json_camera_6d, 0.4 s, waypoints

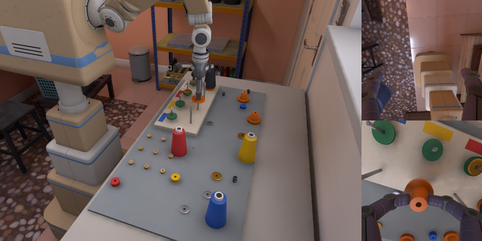R 69 -101 1005, -1 80 60, 5 -60 80, 21, tips 0 -24 131, 0 14 131. L -448 -516 1392, 0 80 60, 94 21 -28, 126, tips 0 75 146, 0 -74 147. Base. Camera 1480, 0 -80 -60
{"right": {"position": [0.069, -0.101, 1.005], "rotation": [-0.999, -0.034, 0.036, 0.049, -0.597, 0.801], "gripper": 0.021, "thumb": [0.000, -0.024, 0.131], "index": [0.000, 0.014, 0.131]}, "left": {"position": [-0.448, -0.516, 1.392], "rotation": [0.353, -0.565, 0.746, 0.936, 0.213, -0.282], "gripper": 0.126, "thumb": [0.000, 0.075, 0.146], "index": [0.000, -0.074, 0.147]}, "base": [0.000, 0.000, 0.000]}

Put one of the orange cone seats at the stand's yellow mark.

{"right": {"position": [0.069, -0.067, 1.030], "rotation": [-0.999, -0.032, 0.037, 0.049, -0.597, 0.801], "gripper": 0.007, "thumb": [0.000, -0.018, 0.128], "index": [0.000, 0.005, 0.126]}, "left": {"position": [-0.448, -0.516, 1.392], "rotation": [0.353, -0.565, 0.745, 0.936, 0.212, -0.282], "gripper": 0.126, "thumb": [0.000, 0.075, 0.146], "index": [0.000, -0.074, 0.147]}, "base": [0.000, 0.000, 0.000]}
